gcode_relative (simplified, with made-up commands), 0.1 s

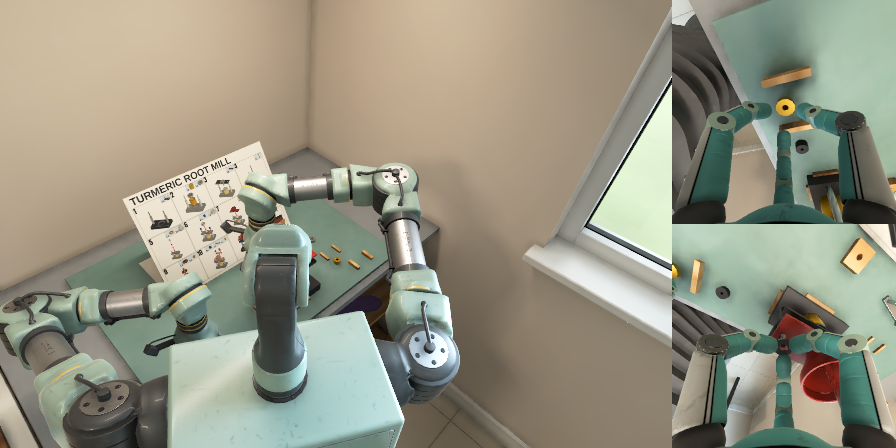R 478 -34 169, 0 0 -100, 52 -85 0, 15, tips 0 -17 132, 14 7 133, -13 7 133. L 321 135 66, 0 0 -100, 70 72 0, 34, tips 0 25 147, 21 -12 147, -22 -13 147. Base. Camera -263 40 986, 71 -23 -67, -26 -96 6

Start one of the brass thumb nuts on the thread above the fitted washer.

T1 G91 G1 X0.3 Y0.1 Z-1.3 A0.0 B0.0 C0.0 S0.9
